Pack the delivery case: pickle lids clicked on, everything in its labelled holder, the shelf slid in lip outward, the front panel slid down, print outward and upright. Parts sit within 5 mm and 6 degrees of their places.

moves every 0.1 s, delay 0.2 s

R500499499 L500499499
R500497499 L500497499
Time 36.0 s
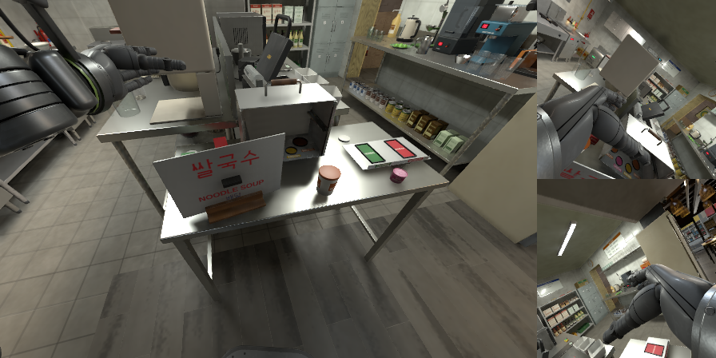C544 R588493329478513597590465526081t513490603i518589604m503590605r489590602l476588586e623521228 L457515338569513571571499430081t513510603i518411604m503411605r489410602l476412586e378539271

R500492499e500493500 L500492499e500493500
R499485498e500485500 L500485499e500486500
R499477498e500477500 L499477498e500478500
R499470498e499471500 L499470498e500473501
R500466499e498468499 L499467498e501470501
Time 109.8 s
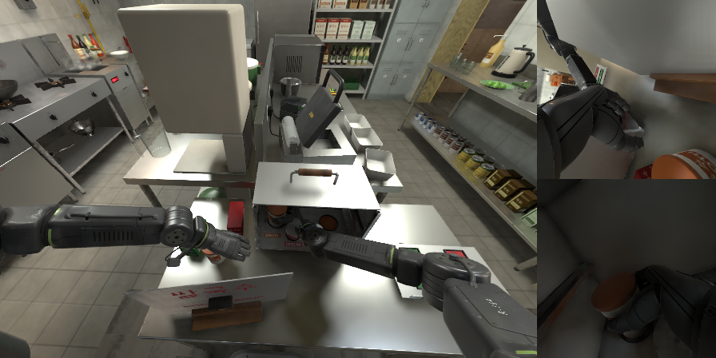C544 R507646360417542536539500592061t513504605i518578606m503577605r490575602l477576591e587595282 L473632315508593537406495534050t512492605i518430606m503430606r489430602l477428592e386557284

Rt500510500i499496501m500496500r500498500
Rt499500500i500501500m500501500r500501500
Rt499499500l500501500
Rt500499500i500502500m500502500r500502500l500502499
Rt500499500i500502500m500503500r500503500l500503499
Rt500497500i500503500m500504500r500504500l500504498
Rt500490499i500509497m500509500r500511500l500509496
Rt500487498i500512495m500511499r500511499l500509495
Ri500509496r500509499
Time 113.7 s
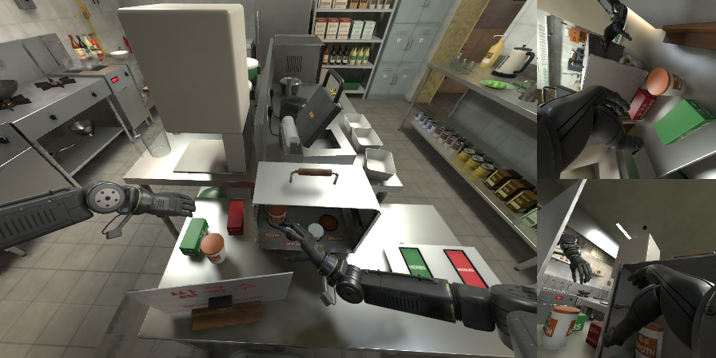C544 R507626318413538532478413544081t512487602i518592603m503593603r490593601l476590584e606590268 L432616336496589545400498495050t512492605i518430606m503430606r489430602l477428592e373551259

R473509501529486478500
R472511501529486478500
R470513500528486477500
R469515499528487477500
R467516498528487476500
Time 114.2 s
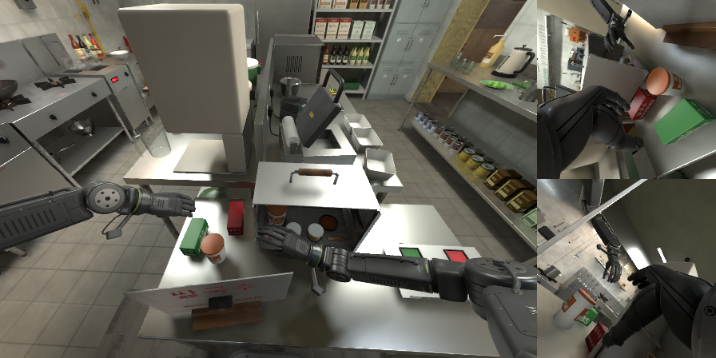C544 R496630318420550534447415501081t512487602i518592603m503593603r490593601l476590584e599588278 L432616336496589545400497495050t512492605i518430606m503430606r489430602l477428592e373551259

R466517497528488476500
R465517496529488476500
R464517496529488476500
R462517495529488476500
R460516494529489477500
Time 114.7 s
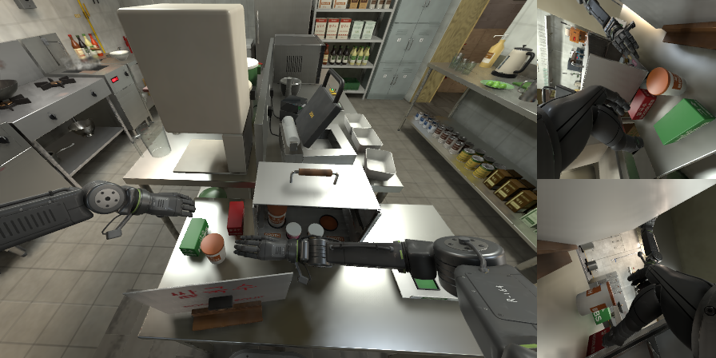C544 R482638318432559543427445461081t512487602i518592603m503593603r490593601l476590584e589586288 L432616336496589545400497495050t512492605i518430606m503430606r489430602l477428592e373551258

R459514494529490478500
R460511494528491479500
R465507495523492483500
R472504496518494487500
R483502497511496492500
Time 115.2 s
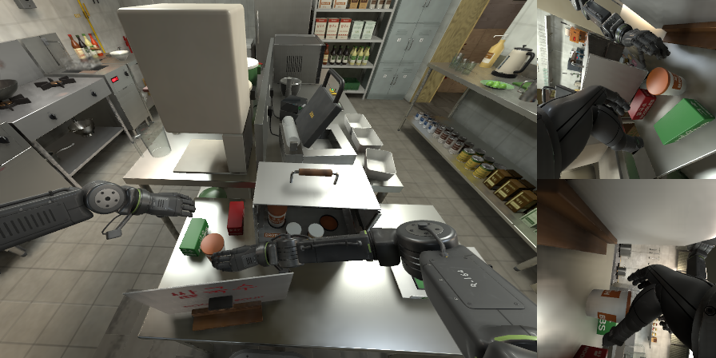C544 R466644316443558558424488437081t512487602i518592603m503593603r490593601l476590584e574586295 L432616336496589545400498495050t512492605i518430606m503430606r489430602l477428592e373551258

R492500498506498496500
hold
hold
hold
hold
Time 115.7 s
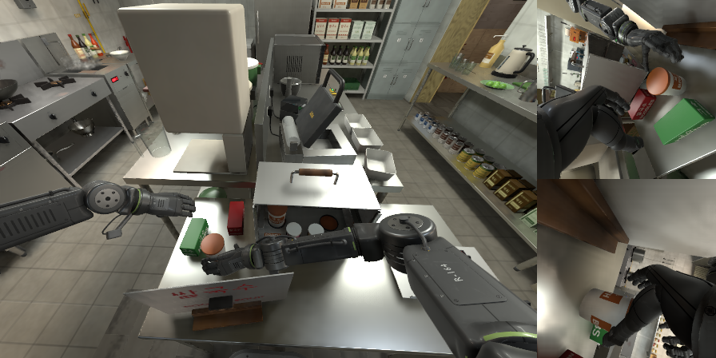C544 R462644316445556562425500433081t512487602i518592603m503593603r490593601l476590584e569585297 L432616336496589545400498495050t512492605i518430606m503430606r489430602l477428592e373551258

R496502504
R491504510
R488505513
R488505513
R489504513
R490504512
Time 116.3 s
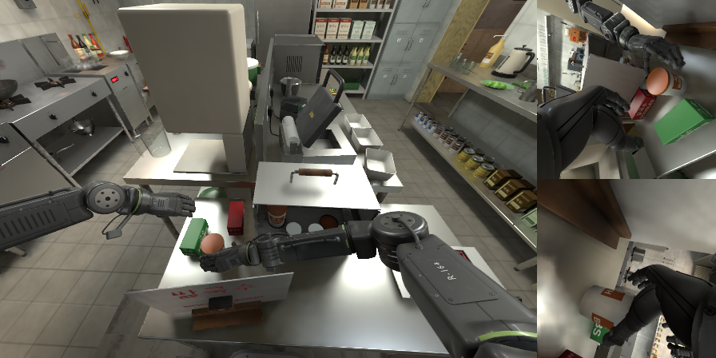C544 R459646320445556561425500433081t512487602i518592603m503593603r490593601l476590584e564585299 L432616336496589545400498495050t512492605i518430606m503430606r489430602l477428592e373551258

R490504512
R491504511
R493502507
hold
hold
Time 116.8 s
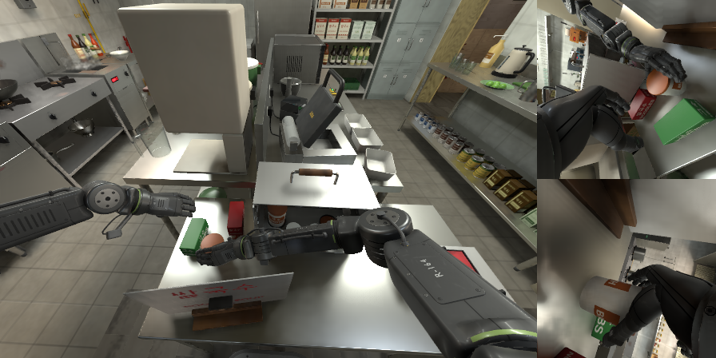C544 R455648325445556562425500434081t512487602i518592603m503593603r490593601l476590584e558584300 L432616336496589545400498495050t512492605i518430606m503430606r489430602l477428592e373551258

Rt500502501i500497501m500498501r500497501l500496503
Rt500508503i500491503m500492502r500491501l500492505
Rt500511503i500488503m500489502r500488501l501490506
Rt500510502m500489501r500489500l501490505
Ri500491500m500489500r500488500l500490503
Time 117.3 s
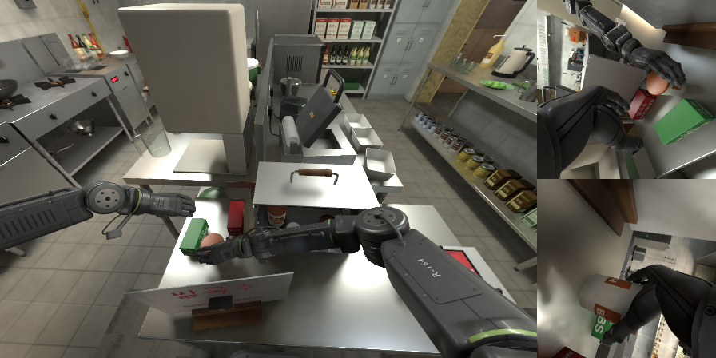C544 R454648325445556562425500434080t512493604i518585605m503586605r490585602l476583588e557584300 L432616336496589545400498495050t512492605i518430606m503430606r489430602l477428592e373551258

Rt500503500i500490500m500489500r500495500l500497501
Rt500507500m500495500r500499500l500497501
Rt500499500i500496500m500495500l500502499
Rt500509501i500499500m500499500r500499500
Rt500518501i500494500m500497500r500497500
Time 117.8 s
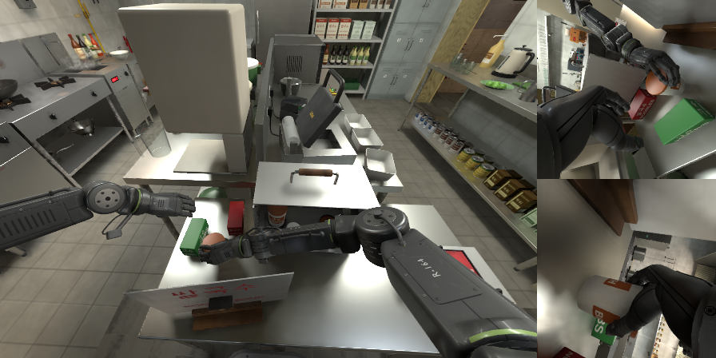C544 R454648325445556562425500434064t513497604i518574606m503574605r490577602l477573592e557584300 L432616336496589545400498495050t512492605i518430606m503430606r489430602l477428592e373551258

Rt501527500i500491500m500496500r500496500l499501500
Rt501524500i500489500m500494499r500497500
Rt501523499i499488500m500492499r500496500
Rl501499500
Rl501500500
Rm501492499
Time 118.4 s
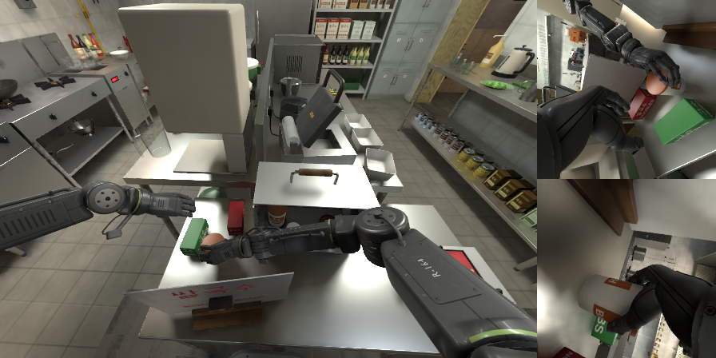C544 R454648325445556562425500434061t513501605i517575606m503575605r490575602l477574592e557584300 L432616336496589545400498495050t512492605i518430606m503430606r489430602l477428592e373551258

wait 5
R502500499
hold
hold
Rt500522499l499500500
hold
hold
R501487499501500501500
R503474498503501502500
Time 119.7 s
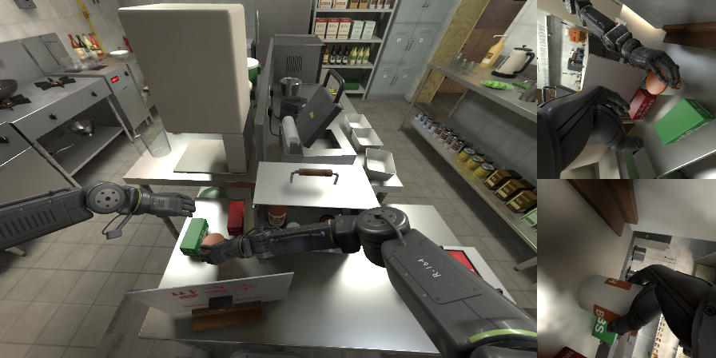C544 R454648325445556562425500434061t512501605i517574606m503575605r490575602l476573592e558584300 L432616336496589545400498495050t512492605i518430606m503430606r489430602l477428592e373551258

R510459494503501503500
R520450490503502503500
R532444486502503502500
R541441484502503502500
R548440484501504502500
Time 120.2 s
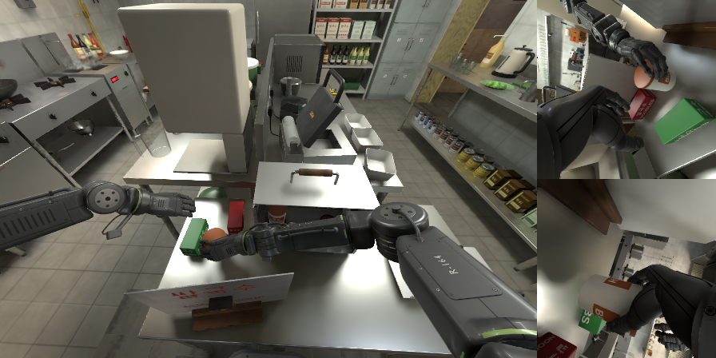C544 R460633323445553564424500435061t513501605i517575606m503575605r490575602l476573592e568579301 L432616336496589545400498495050t512492605i518430606m503430606r489430602l477428592e373551258

R553442485501505501500t498522499i500487499l501501500
R557447486501506501500e560471479
R562453488501507501500
R567462490501509502500 L501499499
R571471493500511502500
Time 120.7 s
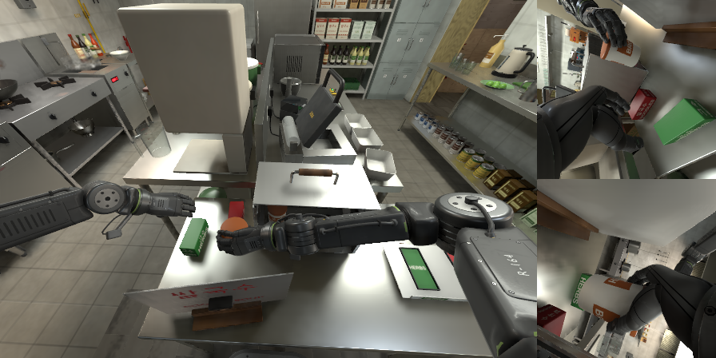C544 R480611318449551569419500441061t513501605i518574605m503575605r490575602l477574592e592567295 L432616336496589545400498495050t512492605i518430606m503430606r489430602l477428592e373551258

R573484495500513501500
R574496497500516501500
R573510498500519500500
R571522499500521500500
R567533501500524500500
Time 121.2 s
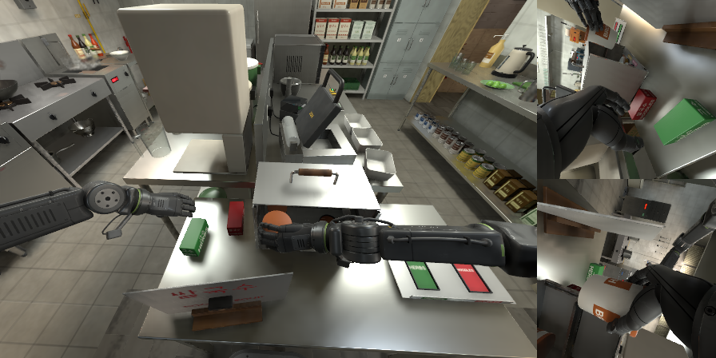C544 R509605317462550578410498457061t513501605i518574605m503575605r490575602l477574592e615563273 L432616336496589545400498495050t512492605i518430606m503430606r489430602l477428592e373551259

R563542502500526499500
R559549503500528499500
R555553505500530499500
R551555508500533499500e495535465
R548554513499535499500e489537476
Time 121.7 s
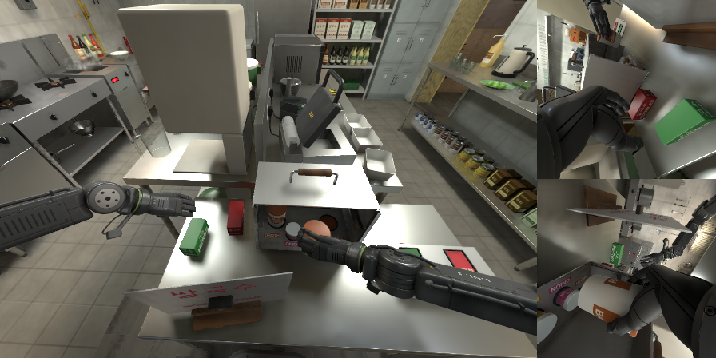C544 R534622319491551586400498491061t513501605i518574605m503575605r490575602l477574592e622574249 L432616336496589545400498495050t512492605i518430606m503430606r489430602l477428592e373551259

R544549522499537499500e484538489
R539540532499538499500e479539501
R533525542499535499500e477534514
R525510548498529500500e478526524
R516501546498520500500
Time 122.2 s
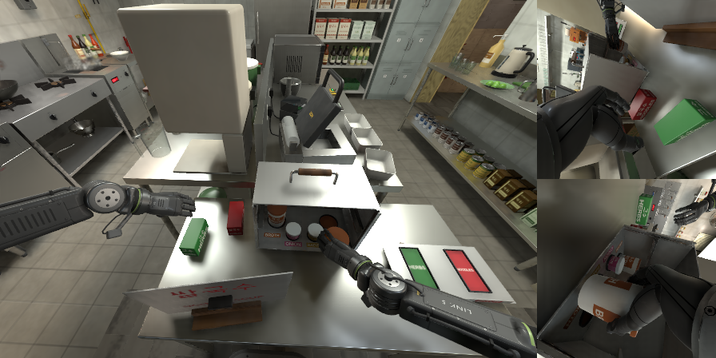C544 R553640329533552579408499539061t513501605i518574605m503575605r490575602l477574592e616588245 L432616337495589545400497495050t512492605i518430606m503430606r489430602l477428592e373551259

R508498540499512500500
R503499535
R501500532
R500500530
R500501529
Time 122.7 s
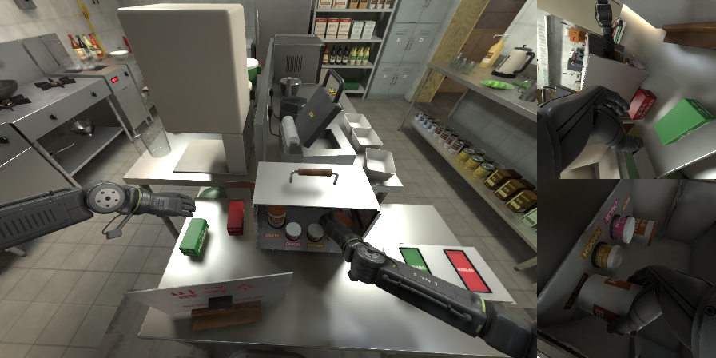C544 R558641345547553571416500555061t513501605i518574605m503575605r490575602l477574592e610594254 L432616336496589545400497495050t512492605i518430606m503430606r489430602l477428592e373551259

R499501528
R499502525
R499501518
hold
hold
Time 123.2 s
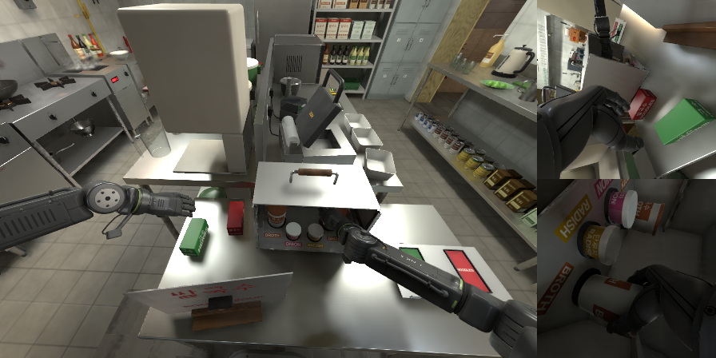C544 R558642356547553571416500555061t513501605i518574605m503575605r490575602l477574592e606595260 L432616336496589545400497495050t512492605i518430606m503430606r489430602l477428592e373551258

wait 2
R500499499
R499501500499500502500
R499503500498500503500
R499504500
R499506500
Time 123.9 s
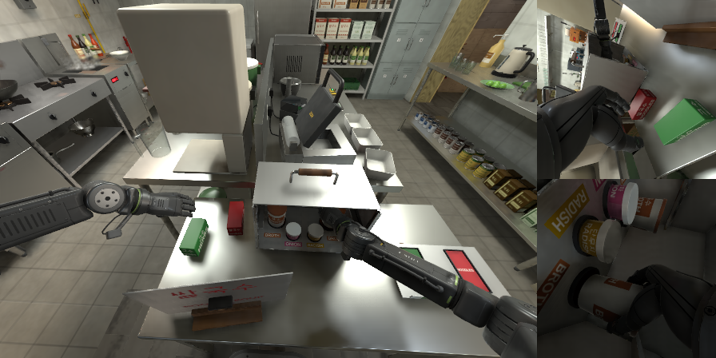C544 R557642357546554571416500555061t513501605i518574605m503575605r490575602l477574592e605595261 L432616336496589545400497495050t512492605i518430606m503430606r489430602l477428592e373551258

R500506499
R500507499499500500500
R500505499
hold
hold
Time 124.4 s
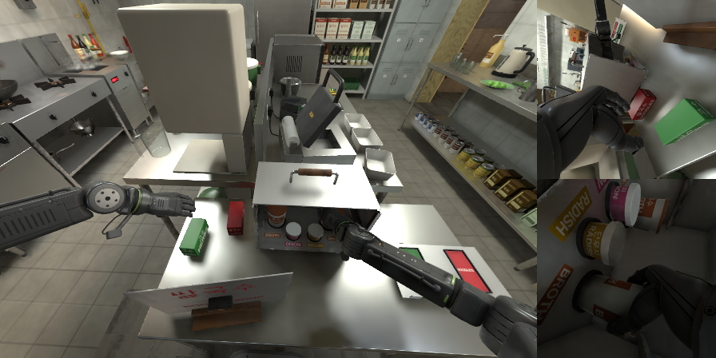C544 R557645357545556570416499555061t513501605i518574605m503575605r490575602l477574592e604596261 L432616336496589545400497495050t512492605i518430606m503430606r489430602l477428592e373551258

hold
Rt499516500i500492500m500495499r501497500
R500500499t500505500i500498500m500499500r500499500
Rt500499500i500501500m500501500r500501500l500501500
Rt500499500i500502500m500502500r500502500l500502499
Rt500499500i500502500m500502500r500503500l500502499
Rt500499500i500503500m500503500r500503500l500503499
Rt500494500i500508500m500508500r500508500l500506498
Rt501488498i500513499m500513500r500512500l499515493
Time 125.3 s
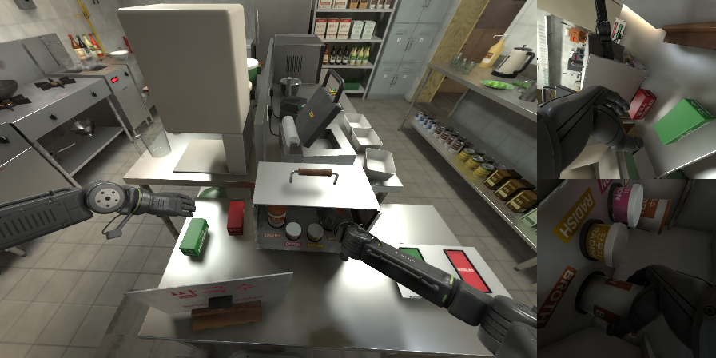C544 R557645358545556569416500555067t512498604i518577605m503577605r490577602l477575592e604597262 L432616336496589545400498495050t512492605i518430606m503430606r489430602l477428592e373551259

Ri500512498m500512499r500512499l500510495
Rt501495498r500508499
Rl500504498
hold
R500499497
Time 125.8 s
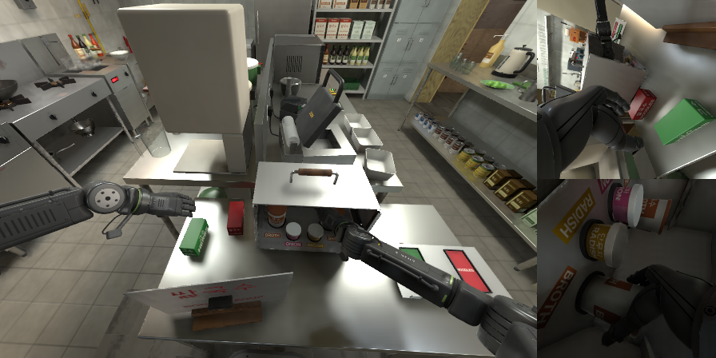C544 R557646357545556569416500555081t513487602i518589604m503591604r490591601l476588586e604597262 L432616336496589545400498495050t512492605i518430606m503430606r489430602l477428592e373551259

R496497491
R491494485
R487492479
R486491477
R487492478e503500494
R490493482e503499496
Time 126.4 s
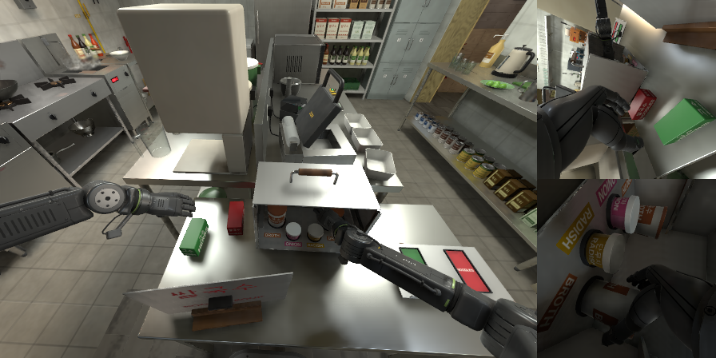C544 R554644353545556569416500555081t513487602i518589604m503591604r490592601l476589585e605597259 L432616336496589545400498495050t512492605i518430606m503430606r489430602l477428592e373551259

R493495488
hold
hold
hold
hold
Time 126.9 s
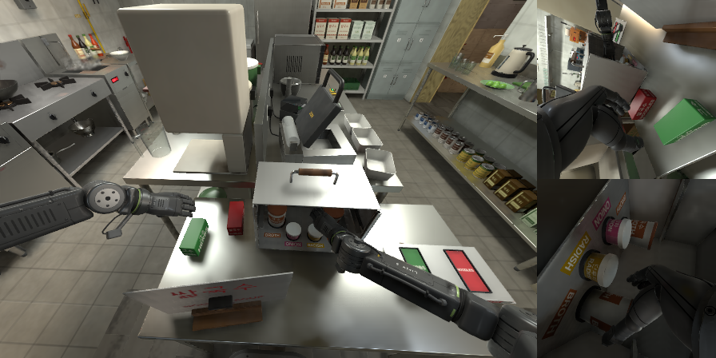C544 R551642348545556569416500555081t513487602i518590604m503591604r490592601l476589585e606597258 L432616336496589545400498495050t512492605i518430606m503430606r489430602l477428592e373551259

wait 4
R495498491499493498500t500503501i500497501m500497501r500497501l500497502
R490497482498485495500t500508502i500491501m500491501r500492501l500493504
R487495472497476491500t500511502i500488501m500488501r500489501l500491505
R488495467495471488500i500489500m500488500r500487500l501493504
R492496464494468486500t500510501i500490500m500488500r500488500l501491504
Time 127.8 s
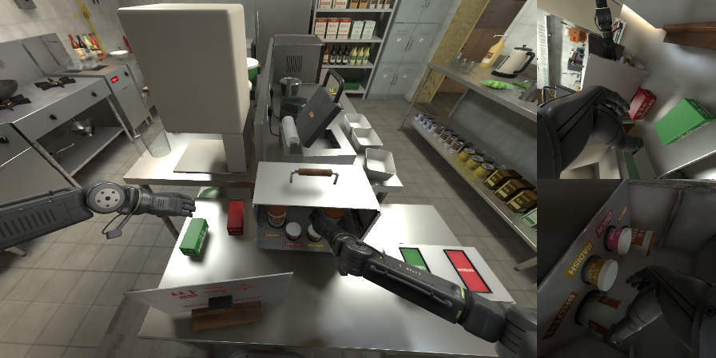C544 R548641343539555574410505544076t513494604i518581606m503583605r490584602l476584588e609594257 L432616336496589545400498495050t512492605i518430606m503430606r489430602l477428592e373551259

R498497464493467484500t499512501i500489500m500488500r500488500l501490502
R506498465492467483500t499513500i500488500m500488500r500488500l500490502
R512498466492467482500t500511500i500496500m500495500r500495500
R520498466491468480500t500509500i500496500m500495500r500495500l500496500
R527498466491469479500t500502500i500497500m500498500r500497500l500495500
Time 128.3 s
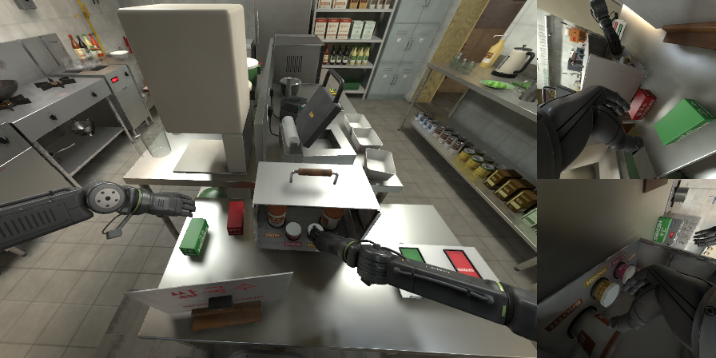C544 R546640330516556581404528499043t512510605i518565606m503567605r490567602l477570592e618578258 L432616336496589545400497495050t512492605i518430606m503430606r489430602l477428592e373551259

R534497465491470478500t501508499i500492499m500495499
R541497464491471477500t500502500i500499500m500498500
R549496462491472476500t501508499i500497500m500497500
R555496460491473475500t500498500i500503500m500500501
R560496459491475476500
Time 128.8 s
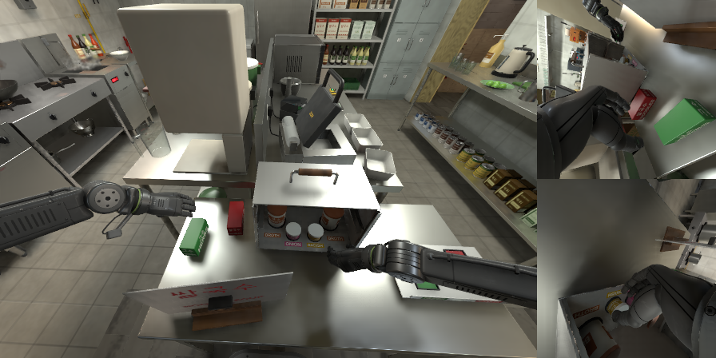C544 R560639316501562578426553459032t513518604i518561605m503563605r490564602l477565592e624559255 L432616336496589545400498495050t512492605i518430606m503430606r489430602l477428592e373551259

R563496459492477476500m500501500
R566497460493480477500
R568498462495483478500
R570499464496486479500
R571501467498488480500
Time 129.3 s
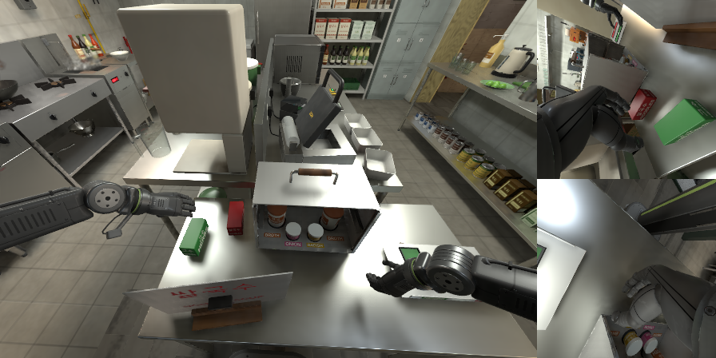C544 R585638301500569572463567436035t513515604i518563605m503563605r490564602l477565592e628553235 L432616337496589545400498495050t512492605i518430606m503430606r489430602l477428592e373551259

R573504470500490481500
R575507473502491482500
R576511477503492483500e493496467
R577514481505493483500e497494479
R575518486506494484500e500493492
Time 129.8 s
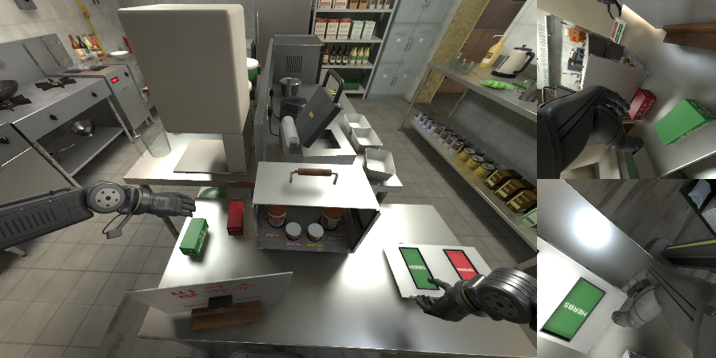C544 R613640290506568573490573433035t513515604i518563605m503563605r490564602l477565592e627551217 L432616337496589545400497495050t512492605i518430606m503430606r489430602l477428592e373551259

R570520489507495485500e501494503
R558518494507496488500e503497509
R544514497506497491500e502499510
R528509498e502500508
Re501500505
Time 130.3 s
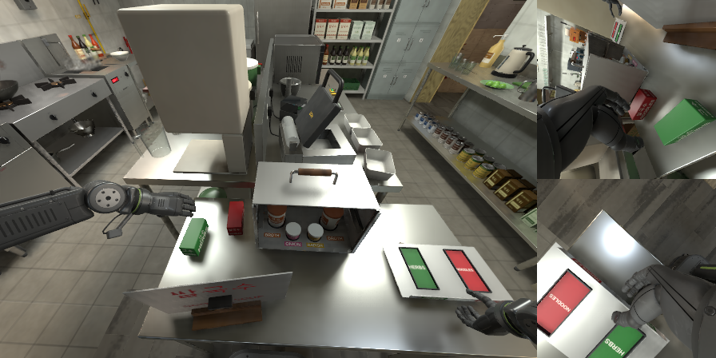C544 R639648287512560579508579439035t513515604i518563605m503563605r490564602l477565592e627549217 L432616337495589545400497495050t512492605i518430606m503430606r489430602l477428592e372551259

hold
hold
hold
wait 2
Re501496505 Le499500500
hold
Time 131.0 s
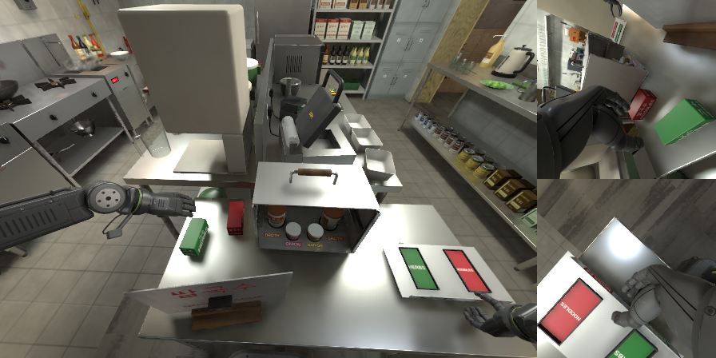C544 R643649287513558580510580441035t513515604i518563605m503563605r490564602l477565592e627549218 L432616337495589545400497495050t512492605i518430606m503430606r489430602l477428592e373551259

Re501492509 Le499500500
R500500500
R500505501
R499510502
R500514503
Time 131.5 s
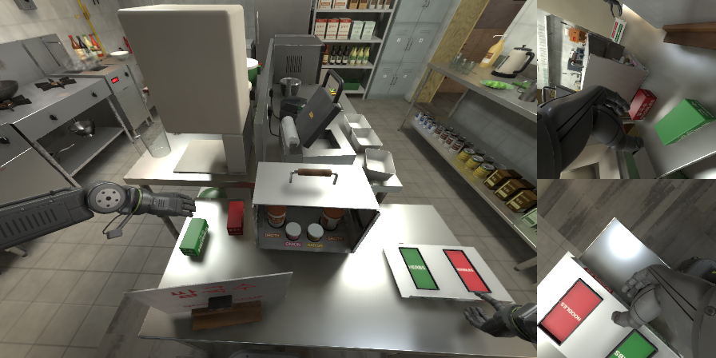C544 R643649287513558580510580440035t513515604i518563605m503563605r490564602l477565592e628547221 L432616337495589545400497495050t512492605i518430606m503430606r489430602l477428592e373551259

R500515504500500499500
R500512507
R500508510
R500504514
R500502516
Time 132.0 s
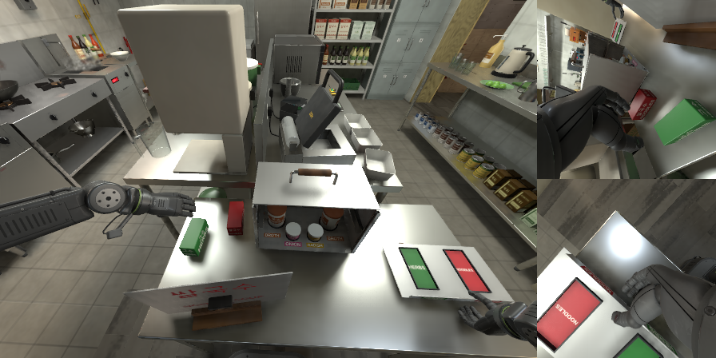C544 R643654289513558580511580441035t513515604i518563605m503563605r490564602l477565592e628551226 L432616337495589545400497495050t512492605i518430606m503430606r489430602l477428592e372551259

R500501517
R501500516501500500500
R501499511505500502500m500502500
R502497506510499504500m500503500
R503495501517499505500
